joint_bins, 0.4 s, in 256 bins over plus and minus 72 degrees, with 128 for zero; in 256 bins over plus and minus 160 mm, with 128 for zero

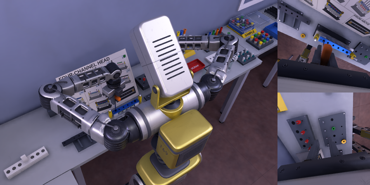R joints 98 64 -108 111 -90 79 -45, 407 -288 172, 0 0 -100, -100 -3 0, 27. L joints 96 30 -99 118 92 -83 -77, 349 71 200, 0 0 -100, 28 -96 0, 15. Torso joints 467. Base. Camera -383 428 1216, 54 -37 -76, -53 -84 3

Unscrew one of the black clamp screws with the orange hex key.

128 128 128 128 128 128 128 63 127 128 129 128 127 127 39 0 128 128 128 128
